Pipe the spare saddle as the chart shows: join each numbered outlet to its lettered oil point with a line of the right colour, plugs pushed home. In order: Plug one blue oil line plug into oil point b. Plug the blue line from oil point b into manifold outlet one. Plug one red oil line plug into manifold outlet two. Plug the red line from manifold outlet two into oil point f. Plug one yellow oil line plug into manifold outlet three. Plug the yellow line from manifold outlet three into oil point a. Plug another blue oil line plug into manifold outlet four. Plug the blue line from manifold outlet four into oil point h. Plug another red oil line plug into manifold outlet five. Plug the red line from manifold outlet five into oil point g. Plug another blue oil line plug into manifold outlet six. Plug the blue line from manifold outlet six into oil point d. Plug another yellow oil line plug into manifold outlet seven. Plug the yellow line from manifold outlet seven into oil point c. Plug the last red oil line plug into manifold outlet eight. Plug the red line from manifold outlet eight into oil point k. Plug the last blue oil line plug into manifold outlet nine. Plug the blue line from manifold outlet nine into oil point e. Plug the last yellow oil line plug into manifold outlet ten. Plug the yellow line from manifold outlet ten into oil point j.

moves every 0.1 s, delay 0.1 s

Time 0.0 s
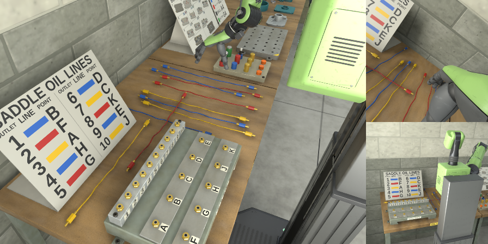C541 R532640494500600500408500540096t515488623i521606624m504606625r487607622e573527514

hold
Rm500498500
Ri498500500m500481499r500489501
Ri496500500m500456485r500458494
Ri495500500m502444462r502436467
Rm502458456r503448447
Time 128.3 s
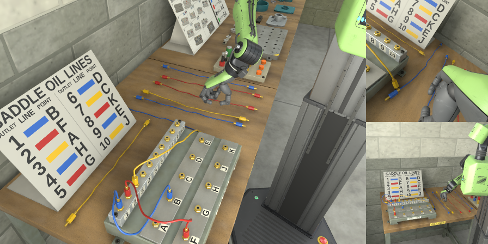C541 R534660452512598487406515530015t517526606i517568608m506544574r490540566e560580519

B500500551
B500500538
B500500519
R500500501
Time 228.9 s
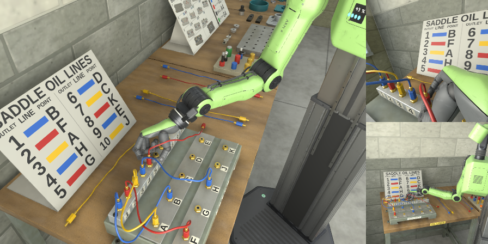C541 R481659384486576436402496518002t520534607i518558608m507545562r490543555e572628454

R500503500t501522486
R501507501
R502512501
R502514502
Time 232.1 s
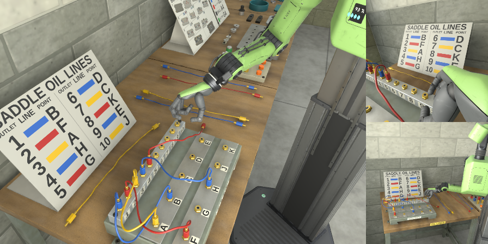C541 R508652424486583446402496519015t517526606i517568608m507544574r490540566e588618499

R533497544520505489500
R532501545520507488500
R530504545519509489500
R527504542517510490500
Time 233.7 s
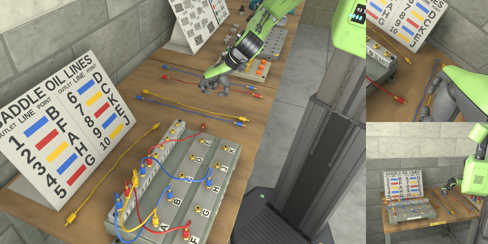C541 R532652456508600495407509536015t517526606i517568608m507544574r490540566e583600518

R500500498 B500500564
B500500570
B500500574
B500500575
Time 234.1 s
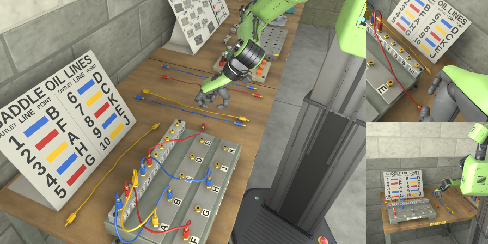C541 R529652435509600497402510517015t517526606i517568608m507544574r490540566e569601507

B500500573
B500500569
B500500561
B500500551
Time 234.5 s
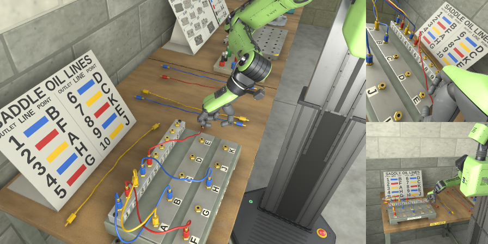C541 R531652414510600499401510496015t517526606i517568608m507544574r490540566e554601492

B500500539
R500500501 B500500525
B500500511
hold
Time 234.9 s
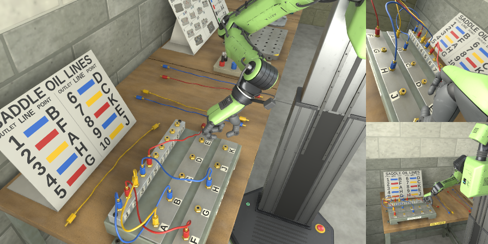C541 R533652403510600500401509486015t517526606i517568608m507544574r490540566e547601482

R500500501
hold
hold
hold
R499504514505504500500
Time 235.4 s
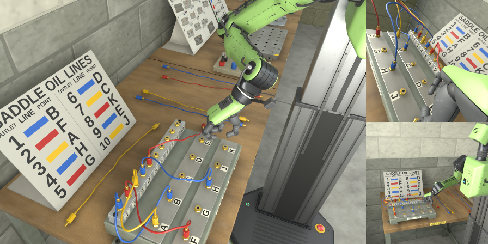C541 R533652403509600500401509486015t517526606i517568608m507544574r490540566e546600482

R497508530511509501500
R495512543516513501500
R493515551519514502500
R492518555520515502500
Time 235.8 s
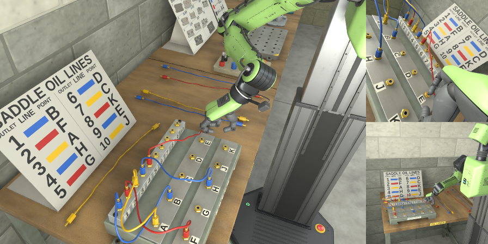C541 R532655415509599512400510498015t517526606i517568608m507544574r490540566e546599484

R490522556521515502500
R489524551519514502500
R488524545516511501500
R489521536513508501500
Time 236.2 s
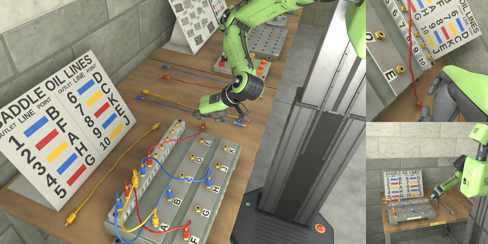C541 R528664439512592538402504522015t517526606i517568608m507544574r490540566e548597487

R491516526509505500500
R494508514505502500500
hold
hold
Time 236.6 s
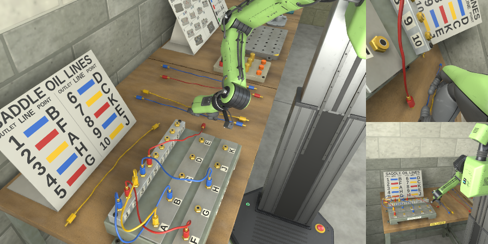C541 R524671451515586549405500530015t517526606i517568608m507544574r490540566e550598487

hold
hold
R501507500499500498500
R503515500499499496500
R503519499498499495500
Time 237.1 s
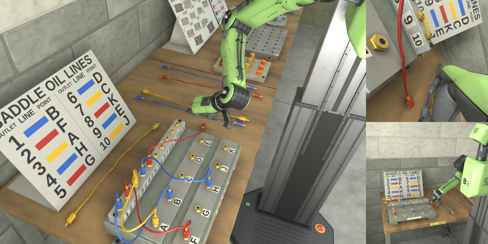C541 R524672451516585549405500530015t517526606i517568608m507544574r490540566e550598487

R502518498498499496500
R500515497499500497500
R499512496499501498500
R499507496499500499500
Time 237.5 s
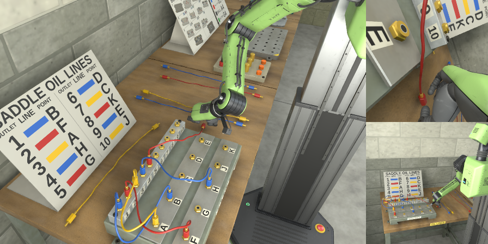C541 R525679451521585548404507529015t517526606i517568608m507544574r490540566e553602485

hold
hold
hold
R501500500t500505500i500495500
R500501501
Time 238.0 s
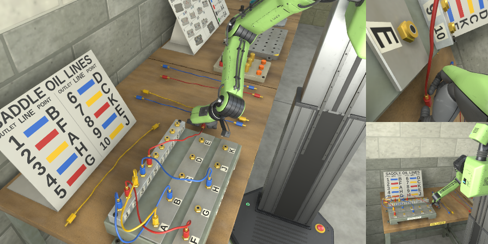C541 R525681450521585547405508529015t517526606i517568608m507544574r490540566e554603484

hold
Rt500502500i500495500
Ri500495500
Rt500502500
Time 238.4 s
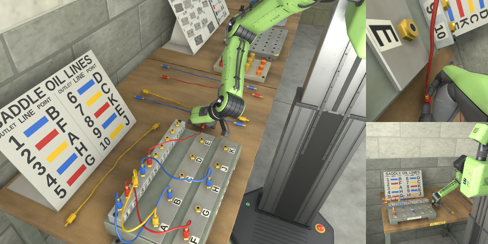C541 R525681450521585547405508529007t517531607i518562608m507544574r490540566e554603484

Rt500503500i500495500
Rt500504500i500495500
Rt501503498i501496498r500500499
Rt501510494i502489493m500500497r500500497
